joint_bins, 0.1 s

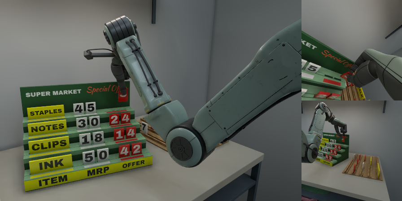R joints -32 32 111 -40 -103 21, 657 205 220, 19 -18 -96, 94 -25 23, 0, tips 19 45 148, 22 65 150, 8 54 76, -14 52 68. Torso joints 633. Base. Camera -169 424 416, 90 -35 -27, -36 -93 3

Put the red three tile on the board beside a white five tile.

125 125 126 132 138 127 0 128 128 128 128 128 128 128 128 128 128 128 128 128 128 128 128
